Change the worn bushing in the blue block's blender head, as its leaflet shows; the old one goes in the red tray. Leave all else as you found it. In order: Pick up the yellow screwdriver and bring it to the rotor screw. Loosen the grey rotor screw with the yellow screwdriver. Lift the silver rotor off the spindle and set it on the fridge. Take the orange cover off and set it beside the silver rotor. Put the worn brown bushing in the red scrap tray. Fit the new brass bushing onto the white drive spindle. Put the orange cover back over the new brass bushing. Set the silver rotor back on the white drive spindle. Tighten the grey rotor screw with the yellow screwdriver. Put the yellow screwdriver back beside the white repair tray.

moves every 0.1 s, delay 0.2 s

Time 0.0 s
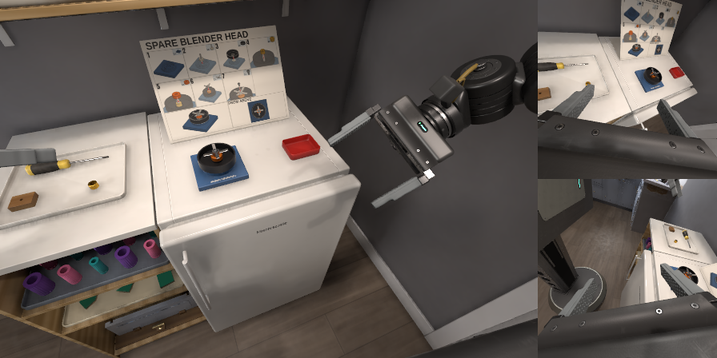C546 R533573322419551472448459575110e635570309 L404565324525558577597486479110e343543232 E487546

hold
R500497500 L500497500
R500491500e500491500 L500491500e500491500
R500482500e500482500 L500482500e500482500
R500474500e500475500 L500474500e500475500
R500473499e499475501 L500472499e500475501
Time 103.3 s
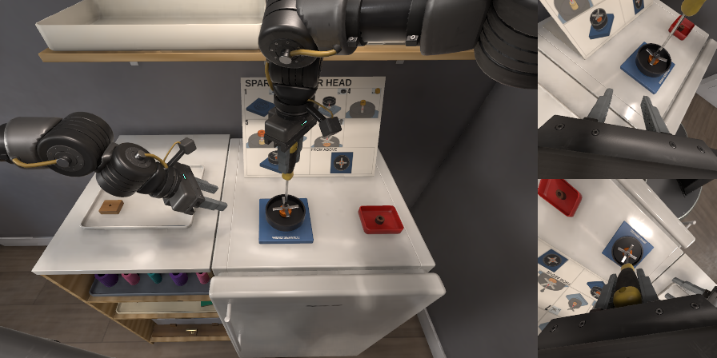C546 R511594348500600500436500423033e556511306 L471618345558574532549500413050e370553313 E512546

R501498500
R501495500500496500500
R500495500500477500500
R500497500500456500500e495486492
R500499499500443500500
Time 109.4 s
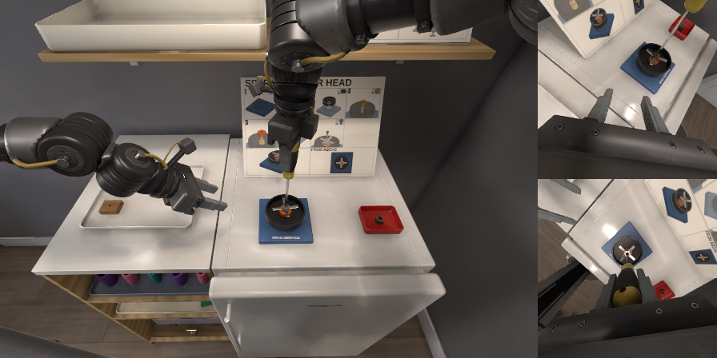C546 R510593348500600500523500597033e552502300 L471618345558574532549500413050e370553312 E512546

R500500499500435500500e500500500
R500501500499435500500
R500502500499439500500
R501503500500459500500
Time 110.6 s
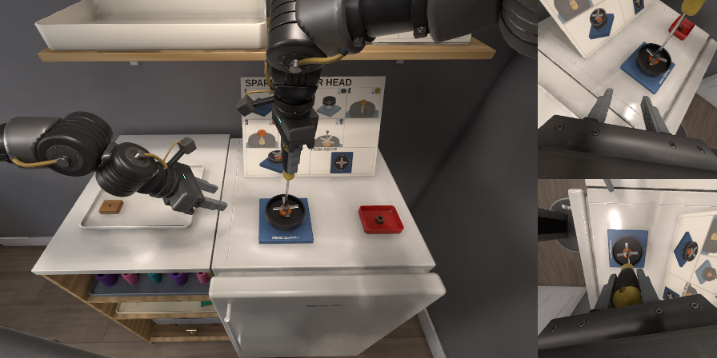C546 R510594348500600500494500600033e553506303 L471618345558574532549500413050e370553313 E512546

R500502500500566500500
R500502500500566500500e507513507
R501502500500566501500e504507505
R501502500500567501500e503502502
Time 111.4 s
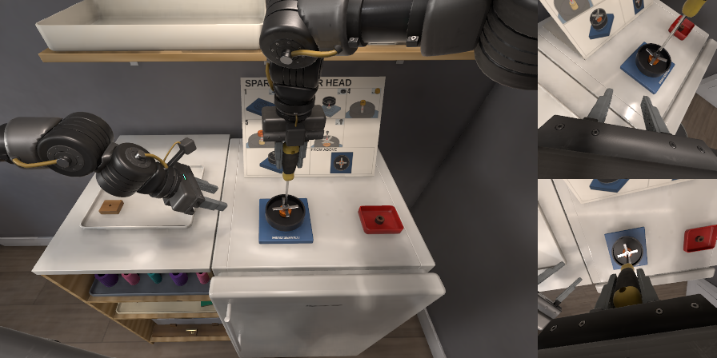C546 R511594348500600500599500487033e556512307 L471618345558574533549500413050e370553313 E512546

R501502500500566500500e500500500
R501502500500567500500e501502501
R501502500500566500500e500502501
R501502500500566500500e499500500
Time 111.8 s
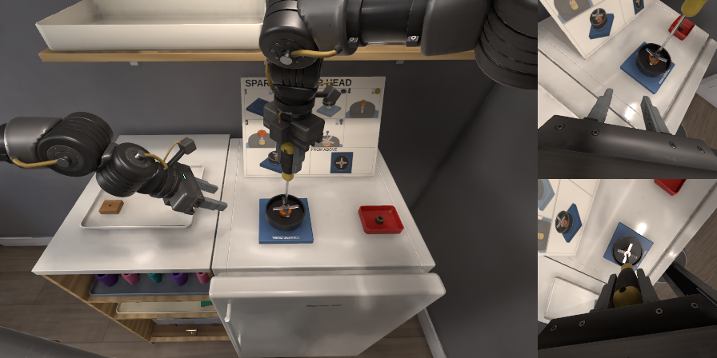C546 R511594348500600500552500414033e556512307 L471618345559574532549500413050e370553313 E512546

R500502500500565500500e499500500
R500502500500566500500e500502501
R500502500500562500500e500501501
R501502500500541500500
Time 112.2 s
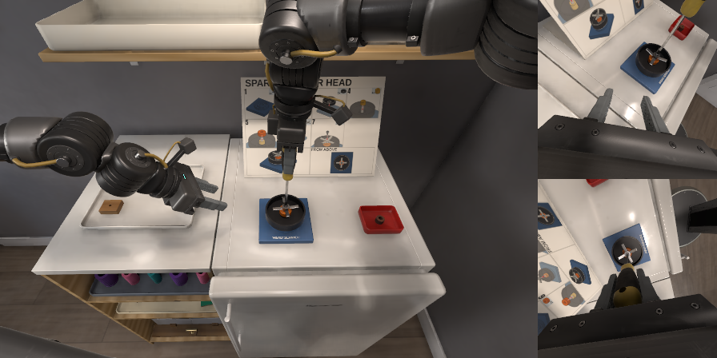C546 R511594348500600500466500406033e556512307 L471618345559574532549500413050e370553313 E512546

R501502500500519500500
hold
hold
R500498500
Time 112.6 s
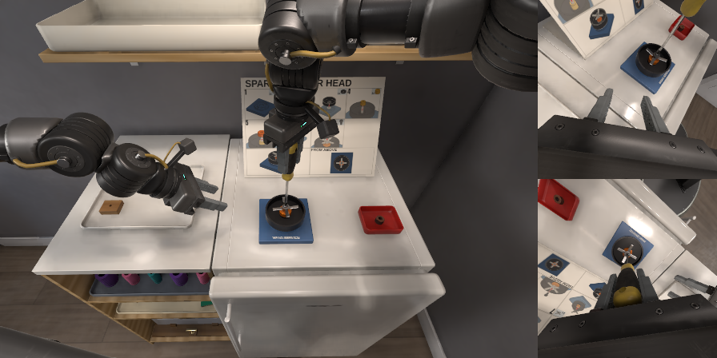C546 R511594348500600500435500424033e556512307 L471618345558574533549500413050e370553313 E512546

R500495500500496500500
R500495500500476500500
R501497500500453500500e496487492
R501499499500438500500
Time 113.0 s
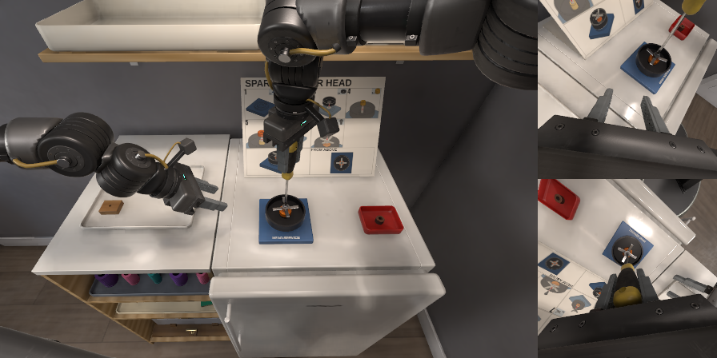C546 R511593348500600500444500417033e556511306 L471618345559574532549500413050e370553312 E512546

R501499500500436500500
R500499500500435500500
R500500500500436500500e492485490
R500500500500436500500e495489493
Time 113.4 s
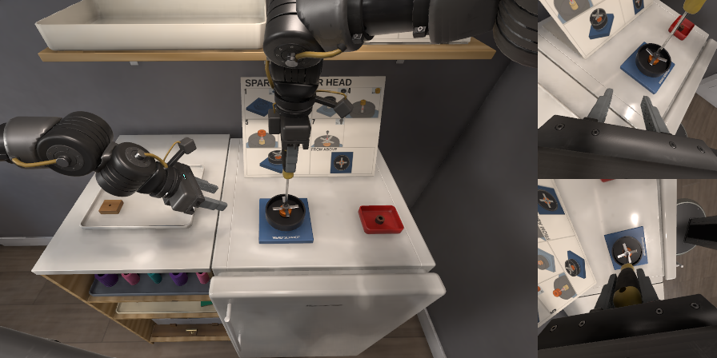C546 R511593348500600500526500403033e554505302 L471618345559574532549500413050e370553313 E512546

R500499500501436500500e498495497
R499499500501435501500e501500500
R500499500500435500500e501501500
R500499500500435500500
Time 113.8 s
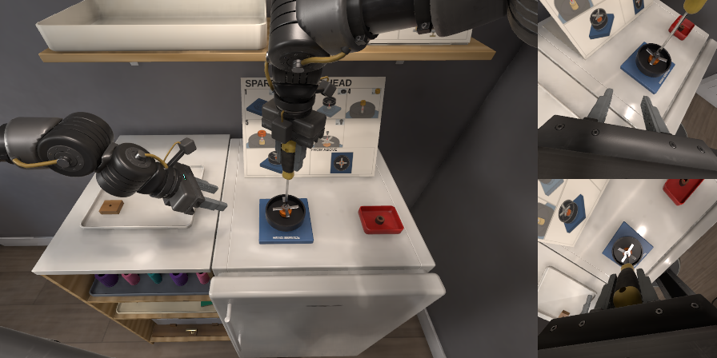C546 R511593348500600501591500458033e552503301 L471618345559574532549500413050e370553313 E512546

R500500500500435500500e498498499
R500500499500436500500e500500500
R500500499500436500500e501502502
R500500500500435500500e500501501
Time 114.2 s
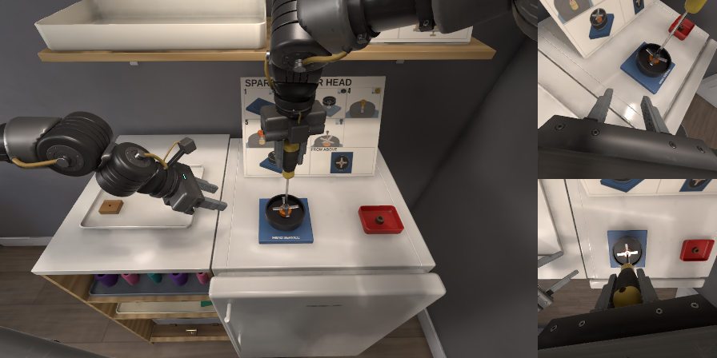C546 R511593348500600500590500544033e552502300 L471618345559574532549500413050e370553313 E512546

R500500500500435500500e500501501
R500500499500435500500e500500500
R500499499500435500500e500499499
R500499500500436500500e499499499
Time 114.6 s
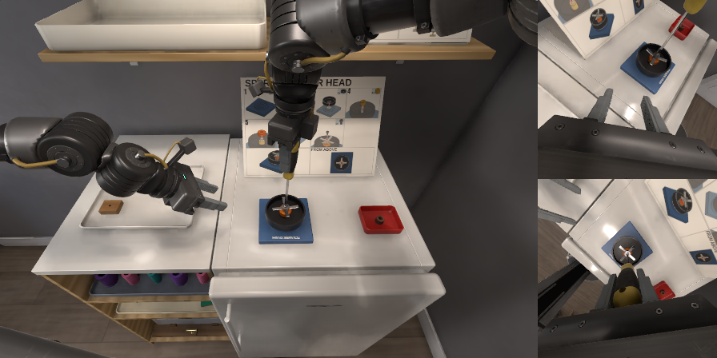C546 R510593348500600500522500597033e552503300 L471618345558574532549500413050e370553312 E512546

R500499500500435500500e499500500
R500500500500434500500
R500502499500438500500
R501504499500459500500
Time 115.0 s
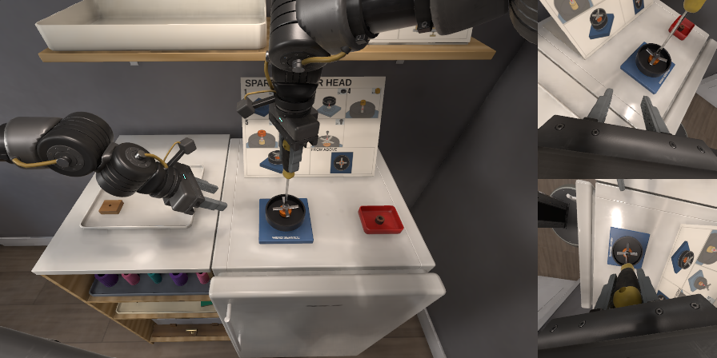C546 R510593348500600500439500579033e551502300 L471618345558574532549500413050e370553312 E512546

R501505499500487500500
R500503500500522500500
R500502500499548500500
R500502500499561500500
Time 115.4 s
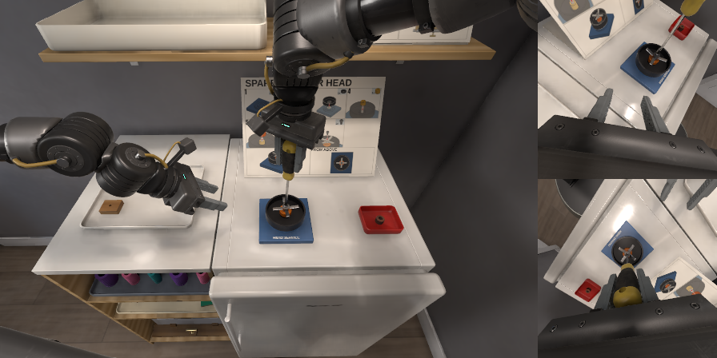C546 R510594348500600500421500562033e550501300 L471618345559574532549500413050e370553313 E512546

R500502500500565501500
R500502500500566500500
R500502500500566500500
R500502500500565500500
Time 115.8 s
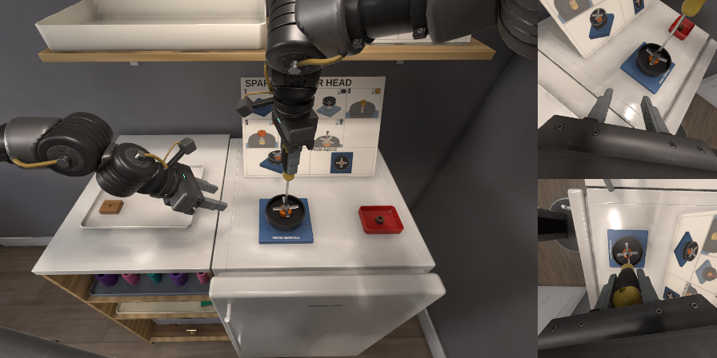C546 R510594348500600500495500600033e554506303 L471618345559574532549500413050e370553313 E512546

R501502500500565501500
R501502500500567501500e506512507
R501502501500567501500e504507504
R500502500500566500500e500502501
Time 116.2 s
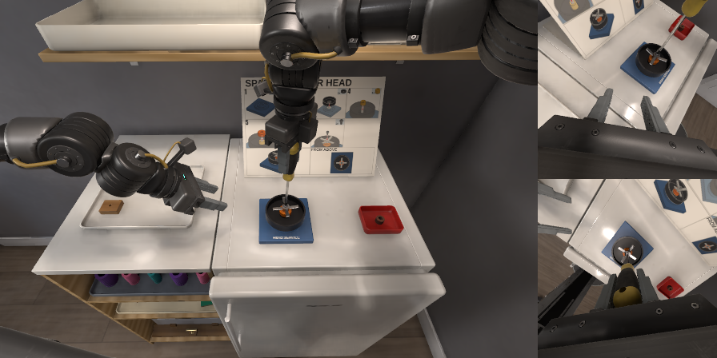C546 R511594348500600500574500568033e556511306 L471618345559574532549500413050e370553313 E512546

R500502500500565500500e500502501
R500502500500566500500e500502501
R501502500500566500500e501502501
R501502500500566500500e500500500
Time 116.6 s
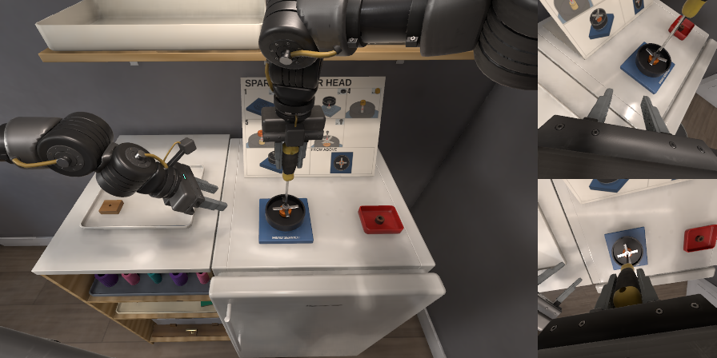C546 R511594348500600500599500486033e556512307 L471618345559574532549500413050e370553313 E512546

R501502500500565500500e500500500
R501502500500566500500e500502501
R500502500500565500500e500501501
R501502500500567500500e499500500
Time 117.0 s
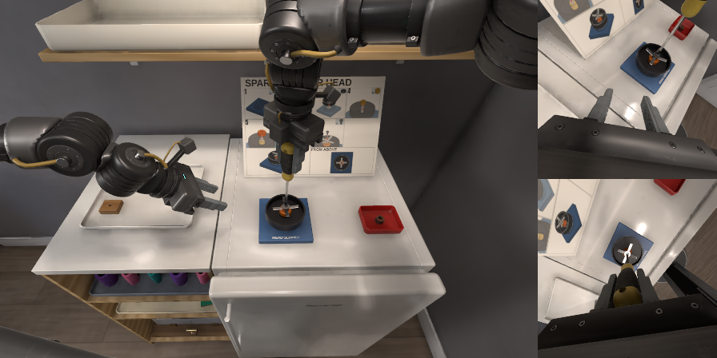C546 R511594348500600500552500415033e556512307 L471618345559574532549500413050e370553313 E512546

R501502500500567500500e500500500
R501502500500566500500e501502501
R500502500500562500500e500501501
R500502500500542500500
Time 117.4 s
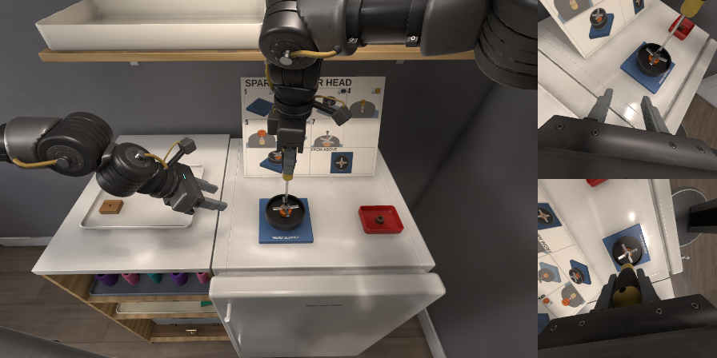C546 R511594348500600500467500406033e556512307 L471618345559574532549500413050e370553313 E512546

hold
hold
hold
R501498500
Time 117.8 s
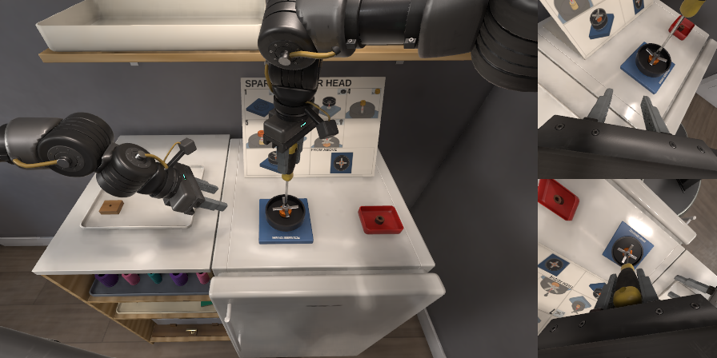C546 R511595348500600500435500424033e556512307 L471618345558574532549500413050e370553313 E512546

R501495500500497500500
R501495500500476500500e497489494
R500497500500453500500e495486491
R500499499500439500500
R500499499500436500500
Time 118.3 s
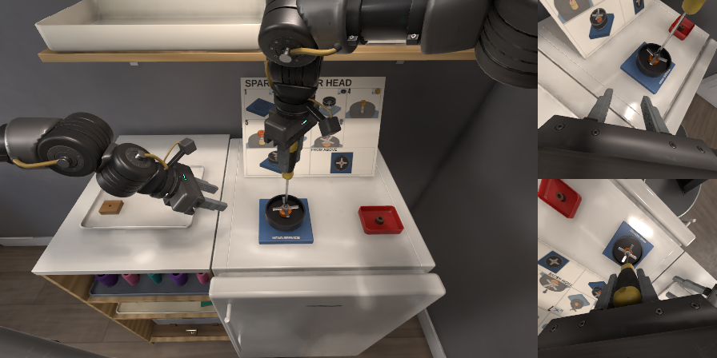C546 R511593348500600500452500412033e555509304 L471618345558574532549500413050e370553312 E512546

R500500500500436500500
R500499501500436500500
R500500500500436500500
R501499500500435500500e498494497
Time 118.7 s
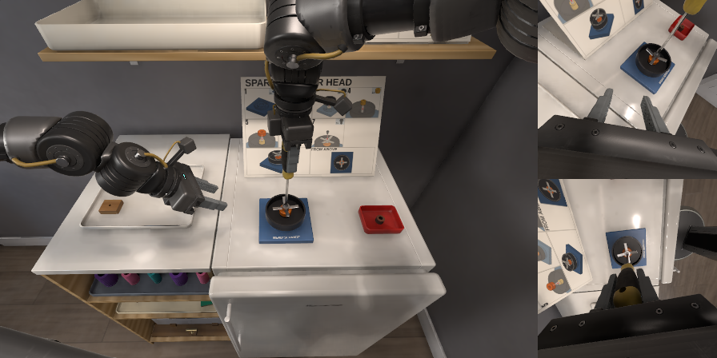C546 R511593348500600500536500407033e553504301 L471618345559574532549500413050e370553313 E512546

R500499500500435500500e501499500
R500499500500435500500e501501501
R500500500500436500500e500500499
R500500500500436500500e500499499
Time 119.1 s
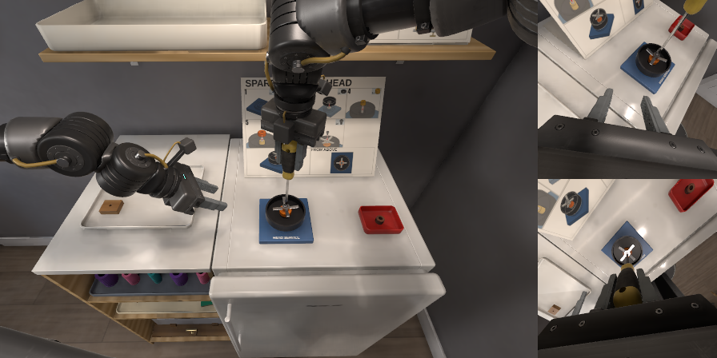C546 R511593348500600500595500469033e552503301 L471618345559574533549500413050e370553313 E512546

R500499500500435501500e500499500
R500499499500435501500e500499500
R500500500500435500500e500500500
R500500500500435500500e500501500
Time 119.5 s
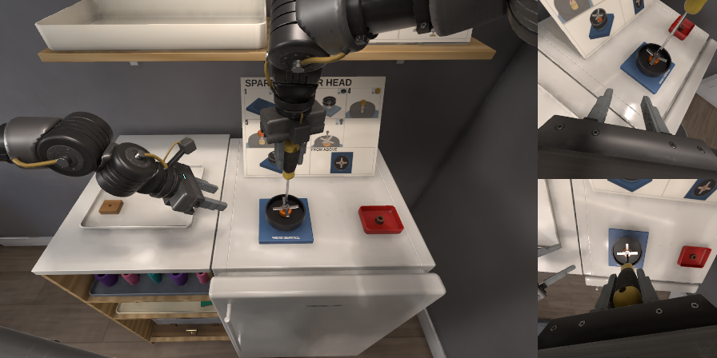C546 R511593348500600500584500554033e552502300 L471618345559574532549500413050e370553313 E512546

R500500500500436500500e500501501
R500499499500436500500e501500500
R500499499500436500500e500500500
R500500499500435500500e500500500
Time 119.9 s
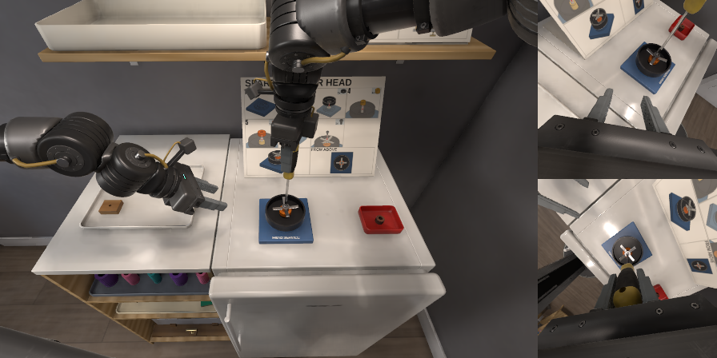C546 R511593348500600500511500599033e552503301 L471618345559574532549500413050e370553312 E512546

R500501500500434500500e499499499
R500502500500439500500
R500504499500460500500
R500504499500487500500
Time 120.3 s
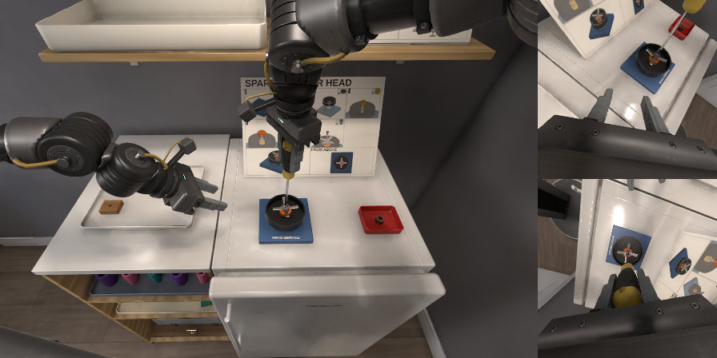C546 R510593348500600500430500572033e551502300 L471618345558574532549500413050e370553313 E512546

R500504499500521500500
R500502500500547500500
R500502500499562501500
R500502501499566501500
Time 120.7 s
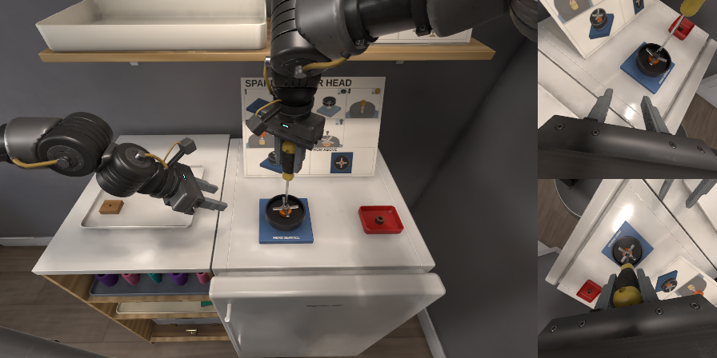C546 R510594348500600500427500568033e552503301 L471618345559574533549500413050e370553313 E512546

R500502500500566501500
R500502500500566500500
R501502500500566500500
R501502500500566500500e505513507
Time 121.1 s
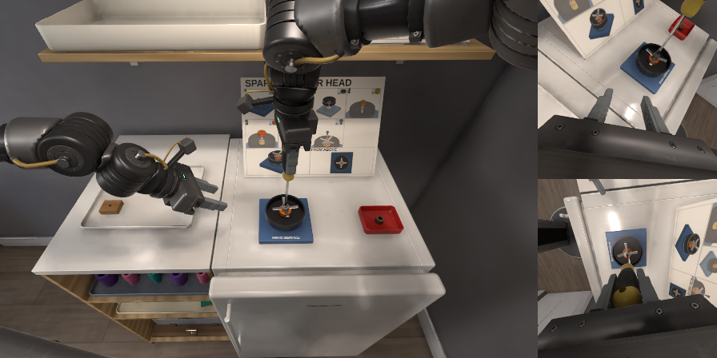C546 R510594348500600500505500600033e555509305 L471618345558574532549500413050e370553313 E512546

R501502500500565501500e504507504
R501502500500566500500e502503501
R501502500500566500500e501503502
R500502500500566500500e500502501
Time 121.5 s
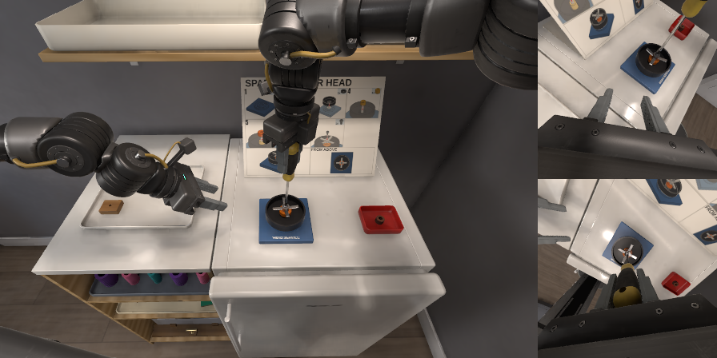C546 R511594348500600500581500559033e556512306 L471618345559574532549500413050e370553313 E512546

R501502500500566500500e500500500
R501502500500565500500e500500500
R501502500500566500500e501502501
R501502500500566500500e500502501
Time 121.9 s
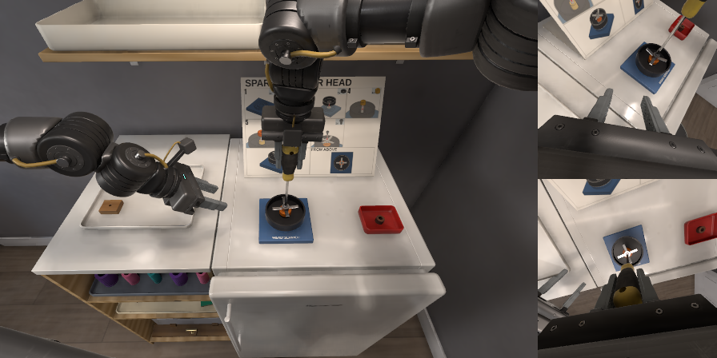C546 R511594348500600500597500475033e556512306 L471618345559574532549500413050e370553313 E512546

R501502500500566500500e499500500
R501502500500566500500e499499500
R501502500500567500500e500501501
R500502500500567500500e500502501
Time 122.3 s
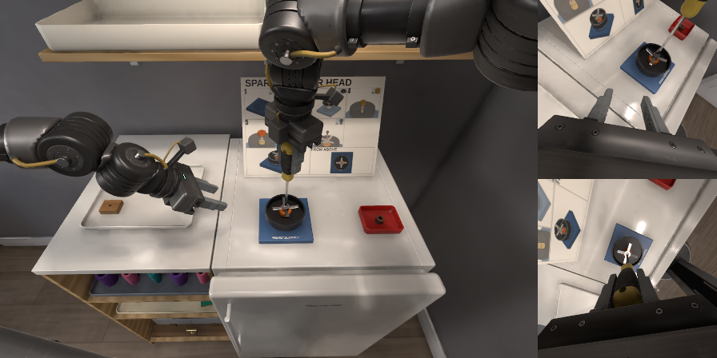C546 R511594348500600500543500410033e556512306 L471618345559574532549500413050e370553313 E512546

R501502500500566500500e499502501
R501502500500562500500e499501500
R501502500500541500500
R501502500500519500500
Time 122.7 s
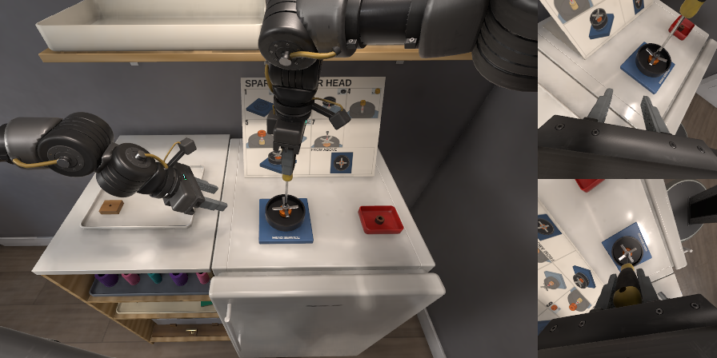C546 R511595348500600500457500410033e556512307 L471618345558574532549500413050e370553313 E512546

hold
hold
R500498500
R500495500500497500500
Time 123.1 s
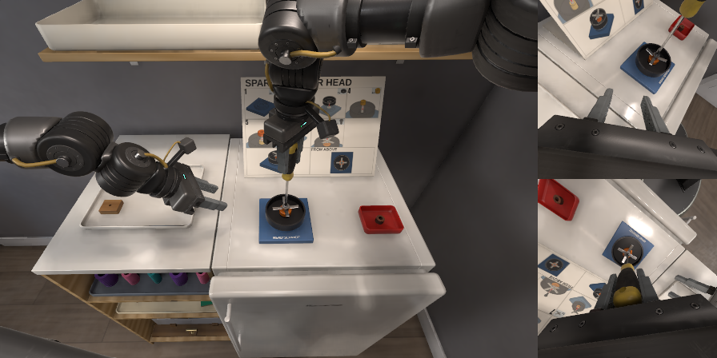C546 R511594348500600500435500424033e556512307 L471618345559574532549500413050e370553313 E512546

R500495500500476500500
R501497500500453500500e495486493
R501499499500438500500
R501499500500436500500
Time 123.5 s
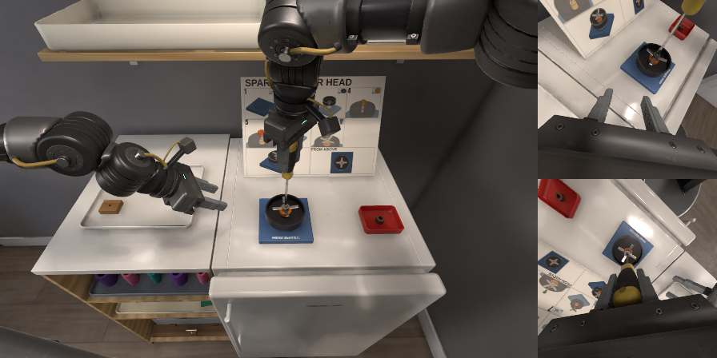C546 R511593348500600500452500412033e555509305 L471618345559574532549500413050e370553312 E512546

R500500500500435500500
R500499501500436500500e491485490
R500499500500436500500e494489492
R500499500501435500500e498495497
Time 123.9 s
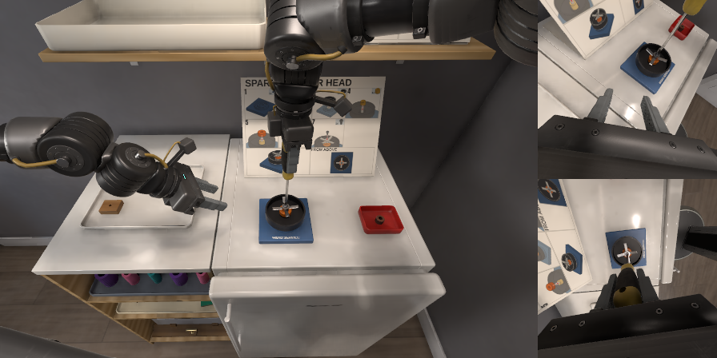C546 R511593348500600500536500407033e553504302 L471618345558574532549500413050e370553313 E512546

R500500499500436500500e501501500
R500500500500436500500e501501501
R500500500500435500500e500500500
R499499500500434500500e500498499
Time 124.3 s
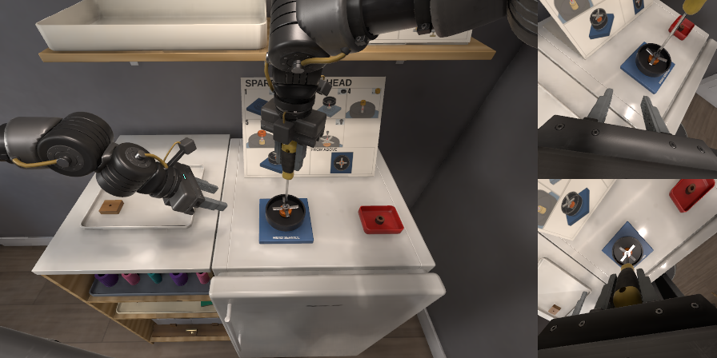C546 R511593348500600500595500468033e552503301 L471618345559574532549500413050e370553313 E512546

R500499500500435500500e499498499
R500499499500436500500e500499499
R500500500500435500500e500500500
R500500500500436500500e500501500
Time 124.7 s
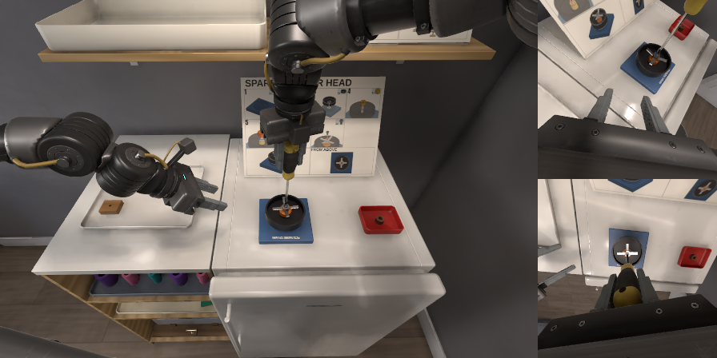C546 R511593348500600500584500554033e552503301 L471618345559574532549500413050e370553313 E512546

R500500500500435500500e500500500
R500500499500435500500e500500500
R500499499500435500500e500499500
R500499499499435500500e499500500
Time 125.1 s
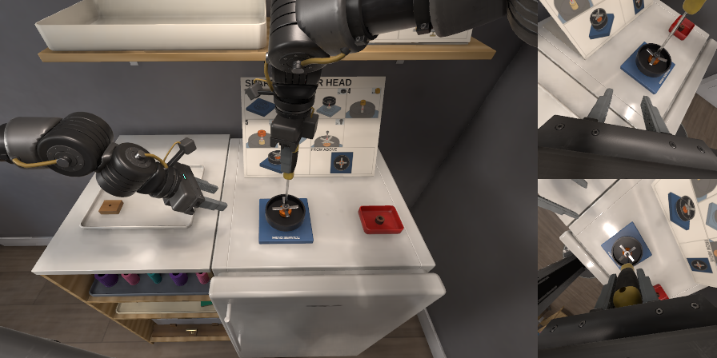C546 R510593348500600500512500599033e552502300 L471618345558574532549500413050e370553312 E512546

R500501499499435500500
R500502500500440500500
R501503500500461500500
R501504499500487500500
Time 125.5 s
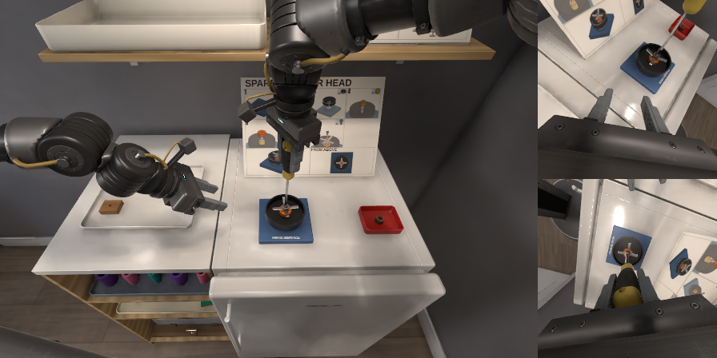C546 R510594348500600500430500572033e550501299 L471618345558574532549500413050e370553312 E512546

R500504500500520500500
R500502500500546500500e511516512
R500502500500561500500
R501502500500565501500
